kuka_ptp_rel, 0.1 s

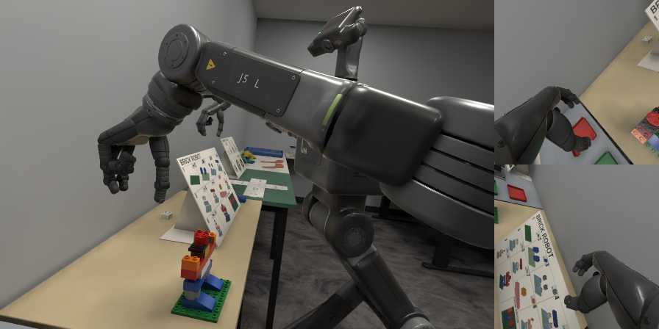R joints 79 89 -51 122 98 -76 10, 367 -346 336, 0 0 -100, 90 43 0, 49, tips 15 14 125, 24 79 125, 6 78 125, -10 40 66, -21 39 59. L joints 74 67 -58 110 81 -71 12, 474 276 267, 0 0 -100, -87 49 0, 70, tips 15 -4 124, 24 -89 125, 6 -89 125, -10 -40 66, -21 -39 59. Torso joints 306. Base. Camera 362 688 390, -15 -98 -16, -99 13 10

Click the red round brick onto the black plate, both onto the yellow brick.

END
